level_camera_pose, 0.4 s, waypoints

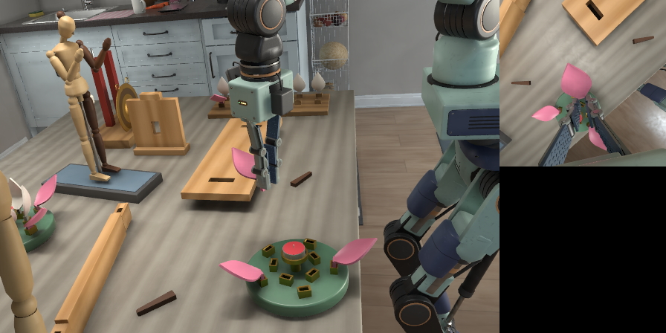R -10 393 728, -3 100 3, 65 -1 76, 13. Base. Camera 564, -5 46 89, 99 10 0
R498598432497600503565499576013 B500500500

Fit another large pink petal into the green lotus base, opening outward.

R497614420497600503573500568007
